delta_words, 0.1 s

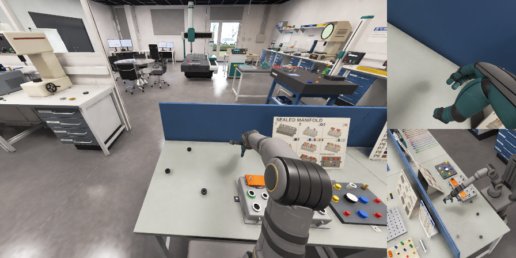R 289 550 528, 1 100 -1, 46 0 89, 47, tips 12 10 104, 20 68 105, 5 69 105. Base. Camera 638, 0 59 81, 100 0 0

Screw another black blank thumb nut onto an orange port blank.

R left 81 down 13 away 38 ccw 12 close 1t500500500i500500500m500500499 B500500500
